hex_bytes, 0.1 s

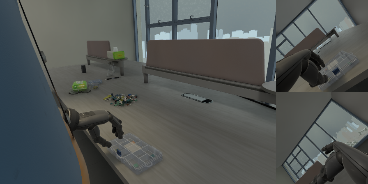R 229 7 112, -20 -8 98, 95 -26 18, 96, tips 17 -13 122, 29 106 124, 6 107 125, -18 107 121. L -95 310 523, 37 89 25, -74 45 -50, 25, tips 17 -26 124, 25 -67 125, 6 -67 125, -14 -68 121. Camera 371, -2 29 96, 100 5 0

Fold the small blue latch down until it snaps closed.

8008008008008008000008008008008008008008008008008008008008347B87F77297F57E9BED800800800800800800800800800800800800
